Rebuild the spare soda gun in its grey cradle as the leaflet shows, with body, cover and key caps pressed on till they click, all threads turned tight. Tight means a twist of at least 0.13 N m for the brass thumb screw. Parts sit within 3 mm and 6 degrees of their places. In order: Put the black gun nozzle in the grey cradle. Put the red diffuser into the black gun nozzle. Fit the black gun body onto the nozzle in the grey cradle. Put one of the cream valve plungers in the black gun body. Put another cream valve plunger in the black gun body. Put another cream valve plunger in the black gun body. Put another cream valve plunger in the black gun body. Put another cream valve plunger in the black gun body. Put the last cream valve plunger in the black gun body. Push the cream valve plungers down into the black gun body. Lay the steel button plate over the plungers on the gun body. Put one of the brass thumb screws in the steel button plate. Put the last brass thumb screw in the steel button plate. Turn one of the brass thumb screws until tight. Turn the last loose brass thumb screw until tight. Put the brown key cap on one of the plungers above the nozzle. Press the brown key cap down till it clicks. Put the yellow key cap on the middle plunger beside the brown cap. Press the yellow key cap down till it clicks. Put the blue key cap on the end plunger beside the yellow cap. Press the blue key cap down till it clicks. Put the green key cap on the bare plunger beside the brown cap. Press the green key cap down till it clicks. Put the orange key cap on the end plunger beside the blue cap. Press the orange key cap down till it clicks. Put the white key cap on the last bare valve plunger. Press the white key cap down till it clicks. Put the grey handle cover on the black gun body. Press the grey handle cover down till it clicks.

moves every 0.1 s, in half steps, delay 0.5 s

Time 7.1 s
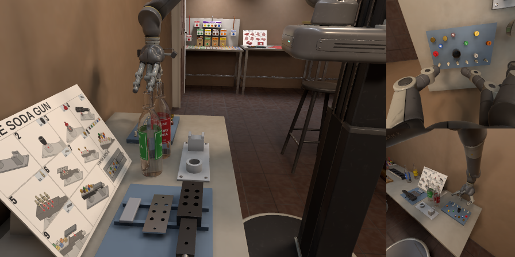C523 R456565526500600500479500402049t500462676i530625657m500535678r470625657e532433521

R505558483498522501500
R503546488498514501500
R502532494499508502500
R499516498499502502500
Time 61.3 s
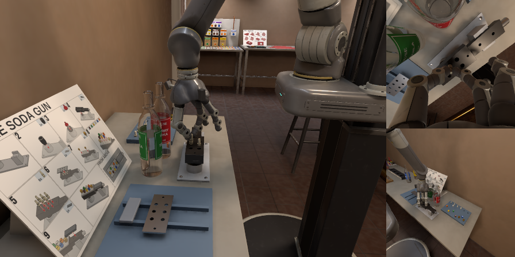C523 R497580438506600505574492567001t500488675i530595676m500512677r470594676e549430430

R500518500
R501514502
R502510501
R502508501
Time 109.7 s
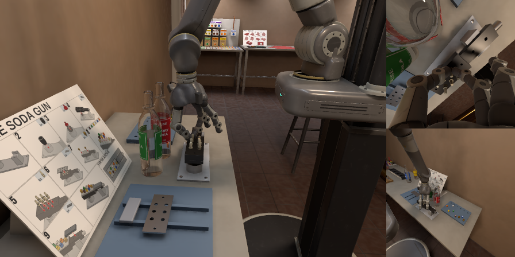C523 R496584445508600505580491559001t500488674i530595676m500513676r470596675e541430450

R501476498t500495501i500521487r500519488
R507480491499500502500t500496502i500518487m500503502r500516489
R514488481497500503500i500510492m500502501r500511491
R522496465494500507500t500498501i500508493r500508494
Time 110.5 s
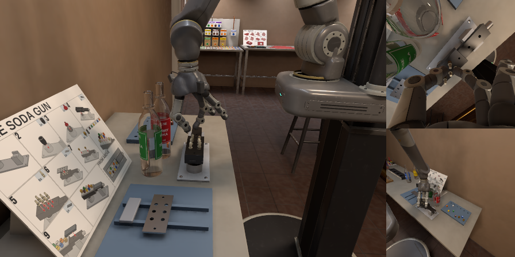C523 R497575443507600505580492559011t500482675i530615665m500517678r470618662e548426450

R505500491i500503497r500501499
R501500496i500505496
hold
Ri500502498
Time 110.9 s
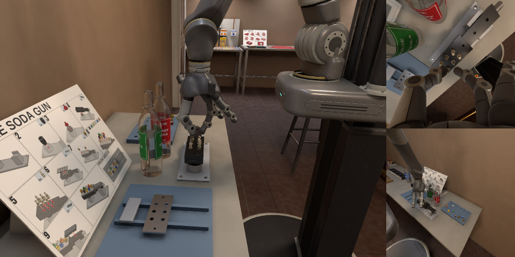C523 R503575435500600501581499559013t500481676i530622660m500517678r470625657e554423449

hold
hold
R498504514506500493500t500505500m500495500
R497510526510500486500
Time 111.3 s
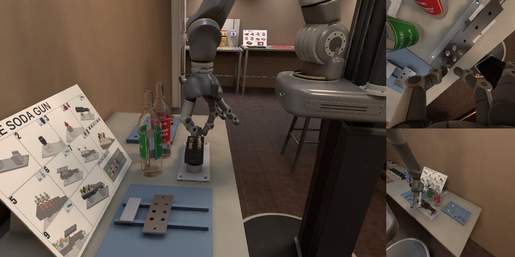C523 R504575433500600500581500559013t500481676i530623659m500517678r470623658e555423448

R497522520507500490500m500495500
R497528510503500497500t500505500m500495500
R501530502t500505500m500495500
R502528501t500505500m500495500e473514499
R500520500t500501500m500497499r500501499
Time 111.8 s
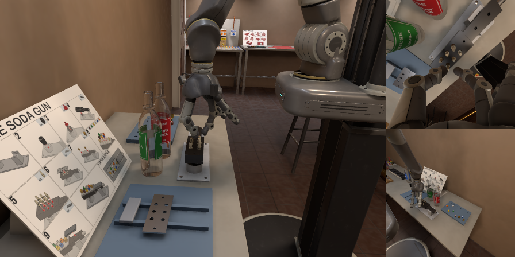C523 R504575434502600502581497559012t500481676i530625657m500517678r470623658e554424448

R500510500t500504498i500496503m500489495r500499500
R500480500t500505497i500494505m500487494r500498502
R497456503t500508497i500493506m500486494r500497502
R489462516t500509497i500493505r500498501
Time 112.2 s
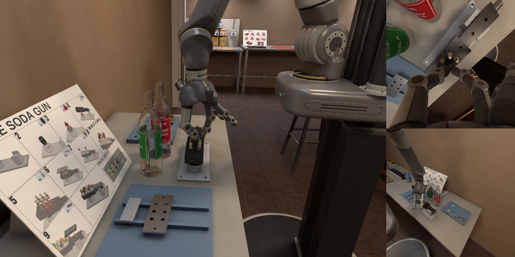C523 R503581437507600505580491559000t500487676i530625657m500510678r470623658e547427446

R478482525i500492506m500491496r500498501
R474496528t500507497i500493505m500490496r500501499
R476500527t500508496i500495504m500488495r500503498
R484506520t500509496i500496503m500486494r500503497
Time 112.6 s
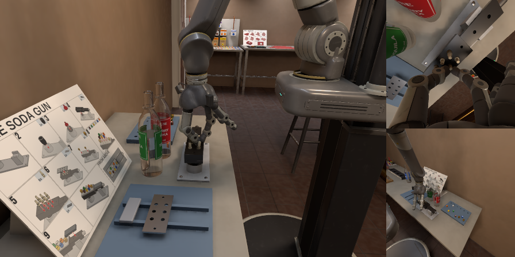C523 R503582437507600505580491559000t500487676i530621660m500508677r470620662e547427447

R491514510t500510495i500496502m500485493r500503498
R497530503t500511495m500484492r500501499
R499538502t500506497i500492505m500491496r500492505
R500530500t500503499i500492505m500495499r500494504
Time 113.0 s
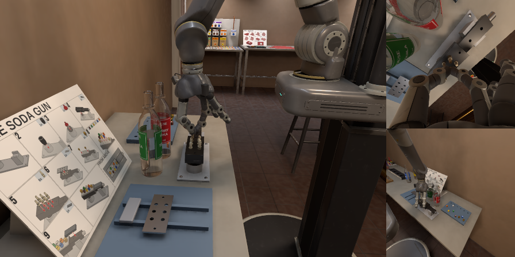C523 R500576440507600505580492559000t500489676i530614666m500506677r470612667e549426449

R501520496i500499500m500495499r500502498
R501492496i500507496r500510493
R502468492i500510494r500512491
R503468476i500509495r500511492
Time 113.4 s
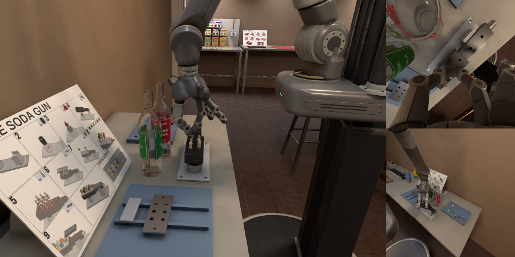C523 R497580444507600505580491559000t500490675i530607670m500505676r470616665e545428450

R501484459t500504498m500492497
R497508466t500505498i500502499m500490496r500505496
R498526485t500506497i500501499m500489495
R501532498t500507497i500502498m500488495
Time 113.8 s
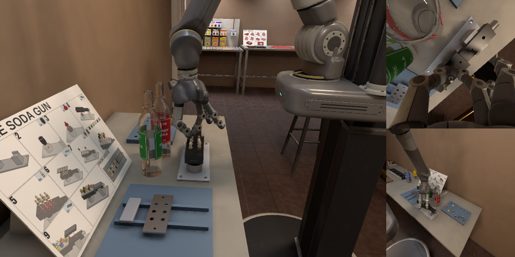C523 R497581444507600505580491559000t500490675i530604671m500507677r470608671e544428450

R500528500t500508497i500501499m500487494r500498502e477514502
R501520498t500506498i500498501m500490496r500497502
R500512500t500504499m500493498r500498501
R500488500i500499500m500494498
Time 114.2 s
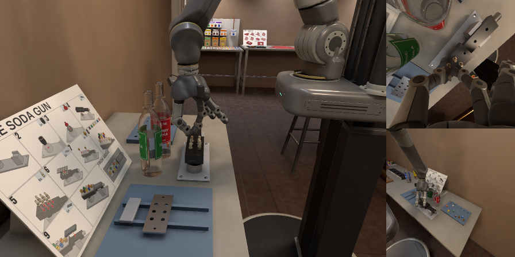C523 R497578438507600506580491559000t500489675i530614666m500508678r470617664e546427447

R501466496i500502499r500499500
R500466479m500493497r500499500
R498484462t500506498i500501500m500491497r500499501
R497512468t500506497i500499501m500490496r500499501
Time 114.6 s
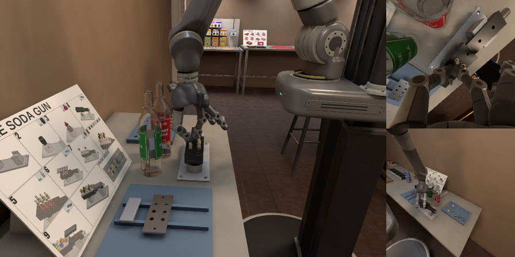C523 R497582437507600505580491559000t500490675i530614666m500507677r470616665e542429447

R498528485t500507497i500499500m500488495r500498502
R501530498t500508496i500501499m500487494r500497502
R502526501t500509496i500499500m500486494r500497502
R502518501t500506497i500496502m500490496
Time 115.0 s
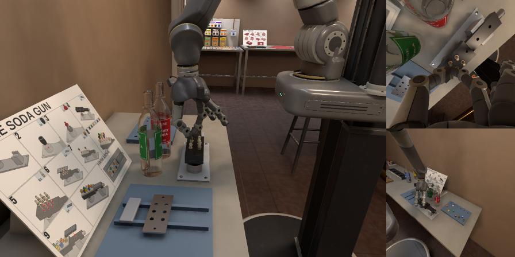C523 R497577435507600505580492559000t500489676i530615665m500508678r470613665e547427447

R500514500t500504499i500498501m500494498r500501499
Ri500501499r500503498
Ri500503498
Ri500503498r500503498
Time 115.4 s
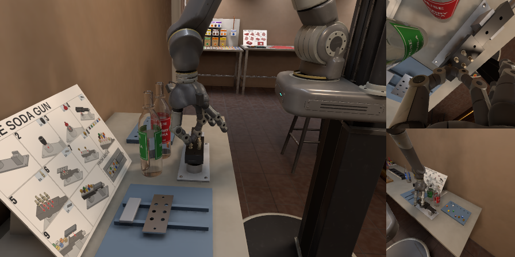C523 R496581431507600505580491559000t500489676i530614666m500507678r470612667e543430444

hold
R502508501
R502488501
R504466499
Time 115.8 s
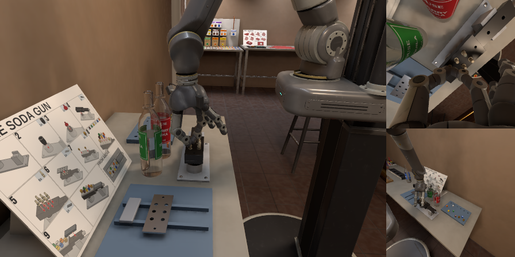C523 R496582431507600505580492559000t500490675i530611667m500507677r470611667e542430443

R523466500m500493497r500501499
R539484501t500506498m500491497r500500501
R531504500t500507497i500499501m500490496r500499501
R513518499i500498502m500488495r500497502
R502530501t500509496i500497502m500487494r500499501
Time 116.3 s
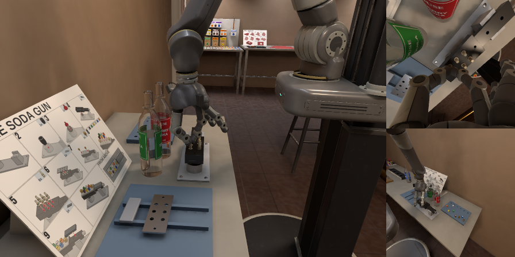C523 R496580431507600505580491559000t500490676i530614665m500507677r470614665e543429444

R500536500i500497502m500486494r500498501
R500524500t500507497i500497502m500489496
R501508498i500499501m500490496r500500499
R501484498t500507497m500489495r500499500e511494511
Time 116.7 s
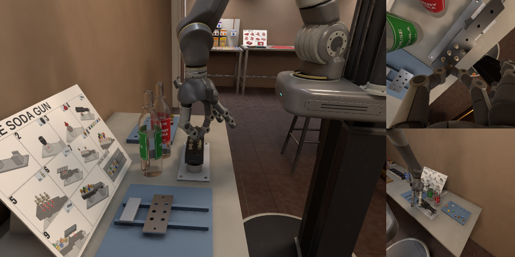C523 R502577431506600505580492559000t500489676i530614665m500508678r470615665e549426445

R501462498m500487495r500499501
R505460505t500509496i500499501m500485493r500498502
R509474511i500498501m500484493r500497502
Rt500510495m500483492r500497502
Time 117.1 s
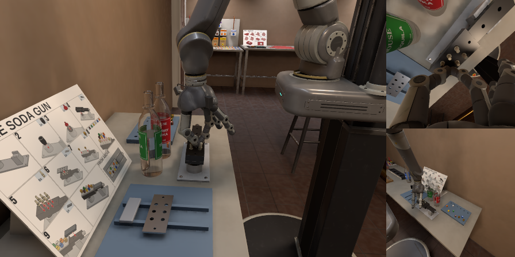C523 R503582431507600505580491559000t500490675i530610668m500506677r470611668e545428443

R499498502t500511495m500482491r500497502
R500500500t500512495i500497501m500481491r500497502
Rt500512494i500496502m500480490r500497502
Rt500510495i500492505m500483492r500494503
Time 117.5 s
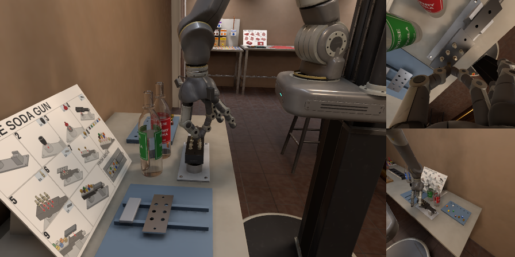C523 R503576431507600505580492559000t500490676i530610668m500508678r470611668e550425446

Rt500504498i500492504m500492497r500492505
Rt500501499i500492504m500497498r500494503
Rt500501499i500501499r500499500
Ri500507496m500497498r500505497
R498506493t500501499i500509495r500508495
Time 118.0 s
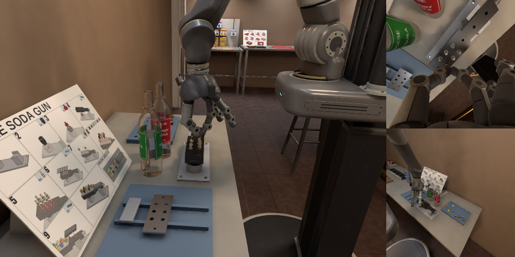C523 R504575432507600505580491559000t500490676i530605671m500507678r470606671e552425446

R495514488i500508496r500508496
R494516490r500505497
R497518495i500503498r500503498
R502530501t500502499m500497499
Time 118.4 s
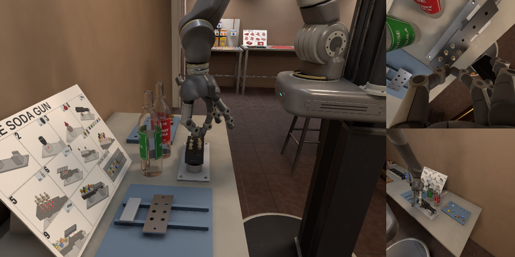C523 R504575432507600505580491559000t500489676i530598675m500508678r470599674e552425446

R502540501i500501499r500502499
R500530500t500504498i500503499m500494498r500502498
Rt500504498i500503498m500492497r500503498
R501482498t500502500i500503498r500503498
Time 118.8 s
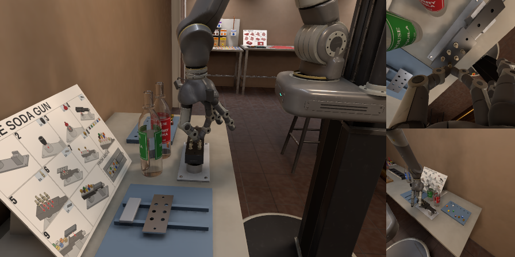C523 R503578430507600505580491559000t500488675i530609669m500508678r470608669e549426445

R500458500i500502498r500503498
R505456505t500504499m500493497r500502499
R509470513t500505499i500501500m500491497r500501500
R503486511t500506498i500499501m500490496r500498501
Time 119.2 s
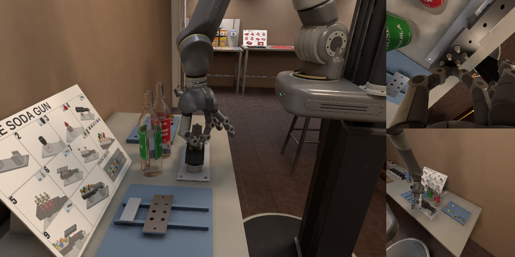C523 R503584431507600505580491559000t500490674i530612667m500509677r470610668e544429443

Rt500508497i500497502m500488495r500498501
Ri500498501m500486494
Rt500509496i500497502m500485493r500498502
Rt500510496i500497502m500484492r500496502
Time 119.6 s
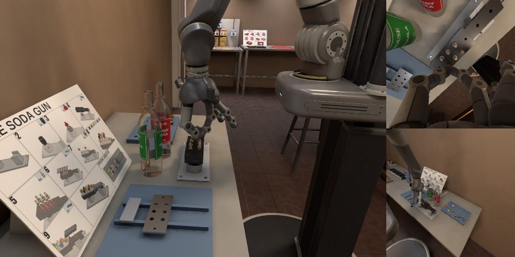C523 R504576432507600505580492559000t500490675i530614666m500507677r470614665e550426445

Rt500504499i500492505m500492497r500492505
Rt500501499m500496498r500495503
Ri500497502r500497502
Ri500502499m500496498r500501499
R497506495i500504497r500503498
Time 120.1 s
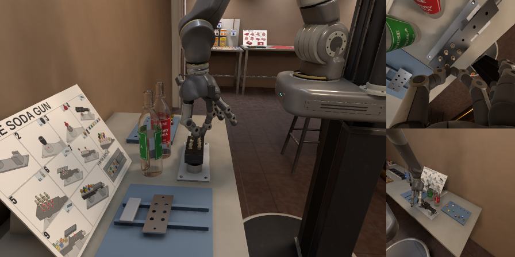C523 R504575432507600505580491559000t500490675i530611667m500508678r470612667e552425446

R494512490t500502499i500504497
R496516493r500503498
R499518498i500502499m500497498
R500534500
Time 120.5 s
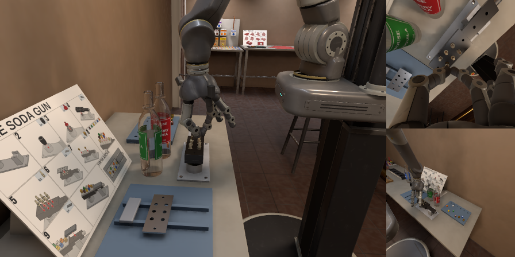C523 R504575432507600505580491559000t500489675i530605671m500508678r470606671e552425446

R500548500
R500536500t500503499i500502499m500493498r500502499
R501510498t500503499i500503498m500493498r500503498
R502484499i500503498r500504498e516492496
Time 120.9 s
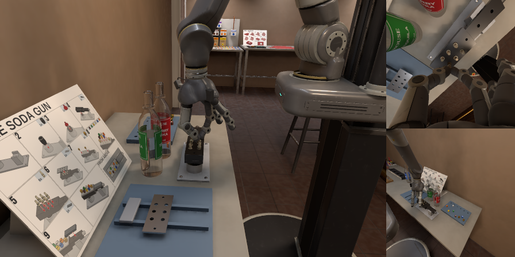C523 R503578431507600505580491559000t500488675i530609669m500508678r470609669e549426445

R501458502i500503498r500503498e538478504
R503460519t500504499m500493497
R506480539i500500499m500491496
R502506532t500506499i500499501m500489496r500499501
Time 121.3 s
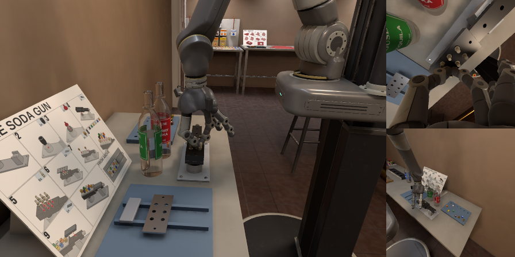C523 R503584431507600505580492559000t500491674i530611668m500508677r470611668e544429443

R499522512t500507498i500498501m500488495r500498501
R501534502t500508497i500497502m500486494r500497502
R499540502m500485493r500497502
R499532502t500504498i500498501m500491496
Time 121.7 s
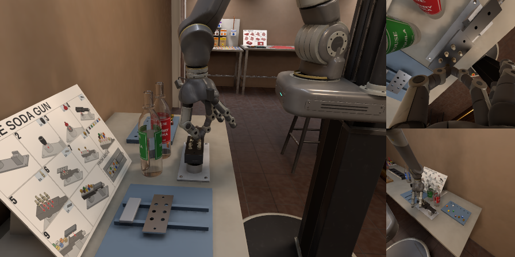C523 R503577434507600505580492559000t500490675i530614666m500507678r470614666e550426444

R499522502t500502500i500501499m500493498r500501500
R499494504t500502500i500503498r500503498
R499464502i500504498
R502458486i500503498r500503497
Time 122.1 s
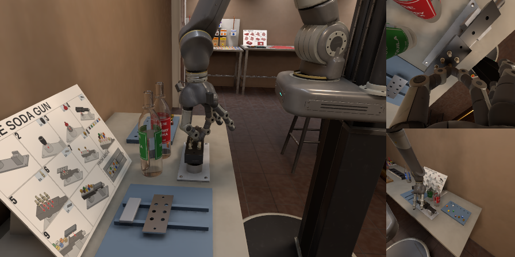C523 R503582437507600505580492559000t500492675i530611667m500507677r470612667e547427445

R504468470t500504498m500491496r500501499
R502486478t500505498i500499500m500490496
Rt500506498i500498501m500488495r500498501
Rt500507497i500498502m500487494r500497502
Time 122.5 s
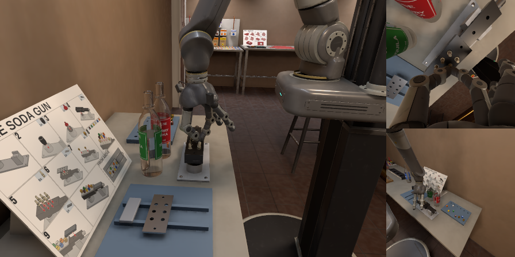C523 R503582437507600505580491559000t500491675i530611667m500507678r470612667e547427445

R500500500t500508496i500498502m500486493r500497502
Rt500509496i500497502m500485492r500497502
Rt500504499i500492505m500492497r500492505
Rt500501499i500494504m500495498
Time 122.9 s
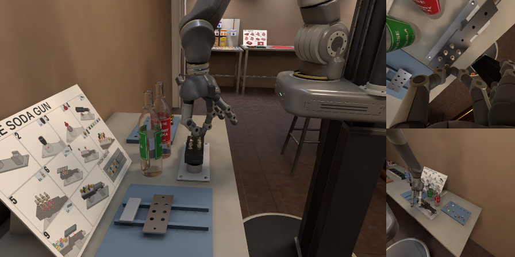C523 R504575433507600505580491559000t500490676i530613666m500508679r470614665e552424445

Ri500497502m500496498r500497502
R501500498i500501499r500502499
R500498494i500503498r500504498
R499496489t500502499i500504498r500504498
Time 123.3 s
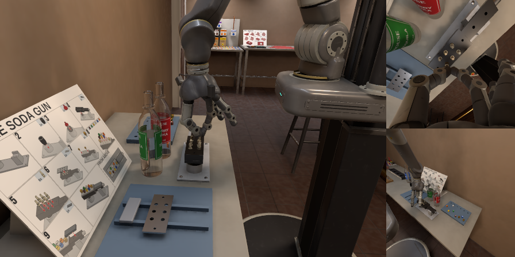C523 R504575433507600505580491559000t500490675i530610668m500508678r470610668e552424445

R497498489i500503498
R499498489m500496498r500501499
hold
hold
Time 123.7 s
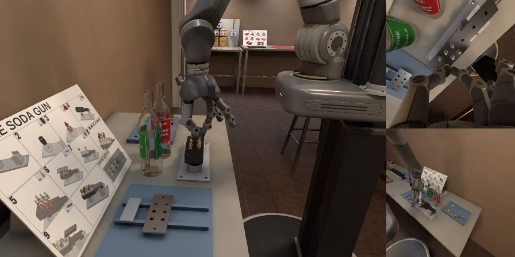C523 R504575433507600505580491559000t500489675i530606670m500508678r470606670e552424445

Rt500501499
hold
hold
R501510498
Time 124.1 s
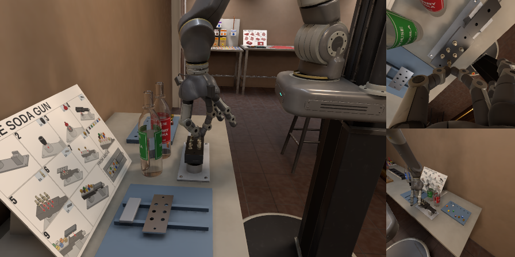C523 R503575430507600505580491559000t500489675i530609668m500508678r470609669e552425444

R502520499
R502520499
R500514500
R499510502
R499508502
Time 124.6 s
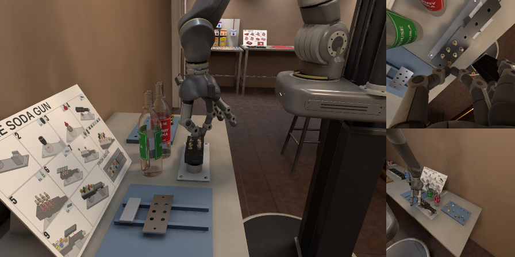C523 R504575430507600505580492559000t500488675i530610668m500508678r470610668e553424444

R499504502
R498502501t500504499i500502499m500494498r500502499
R497502503m500494498
R497502503t500504499i500501500r500501500
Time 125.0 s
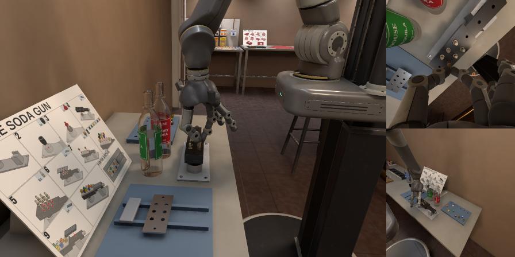C523 R504579430507600505580491559000t500488675i530610668m500508678r470610668e550426442

R497504503t500504499i500499500m500493497r500499500
R497506503i500499500r500499500
R497508503t500504499i500501499r500501499
R499512502i500503498r500503498
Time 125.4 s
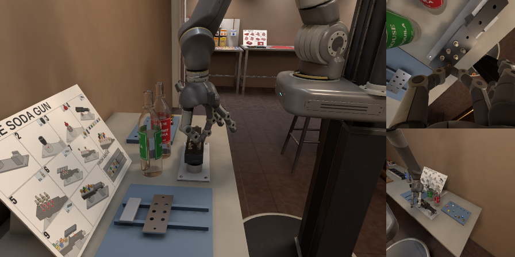C523 R504580430507600505580491559000t500489675i530611667m500507678r470611668e549427442

R501514502t500505499m500493498r500503498
R502516501i500502499
R502516501i500502499r500502499
Rr500502499
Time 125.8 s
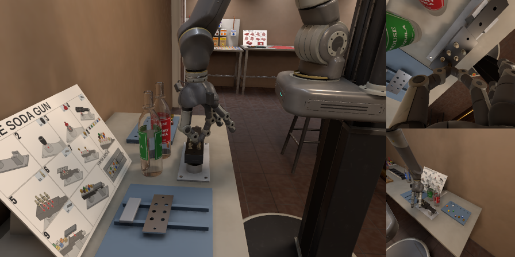C523 R503580431507600505580492559000t500490675i530610668m500507677r470610668e548427442

R502512501
hold
hold
R502508501
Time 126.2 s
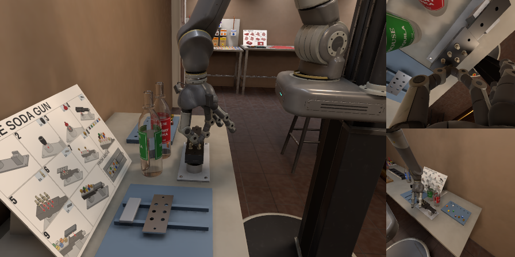C523 R503581431507600505580492559000t500490675i530614666m500507677r470613666e547428442

hold
R502504501
R502500501
R502496501
R502494501i500501499
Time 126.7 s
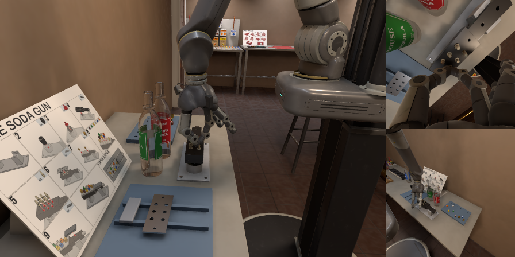C523 R503582431507600505580492559000t500491675i530615665m500507678r470615665e546428442

R502490501
R498488501t500506498i500499500m500490496r500499500
R482490503t500506497i500498501m500489495r500499501
R466494503t500507497i500498502m500488495r500498501
R468502503t500508497i500498502m500487494r500497502
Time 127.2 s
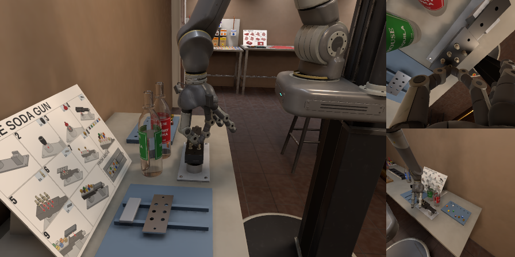C523 R503581431507600505580492559000t500490676i530615665m500508678r470615665e547428442

R479508502t500509496i500497502m500485493
R489510501t500507497i500494504m500488495r500493505
R498512501t500502499i500494504m500495498r500492505
R500510500t500501499i500496502m500496498r500496502
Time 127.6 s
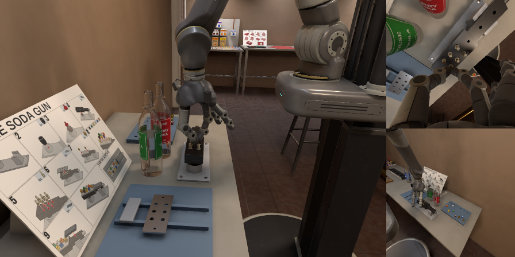C523 R500579431507600505580492559000t500490676i530614665m500508679r470615665e548427443

R500506500i500500499r500501499
R501504498t500504498i500504497m500493497r500505497
Ri500505497m500493497r500505497
Ri500505497r500505497
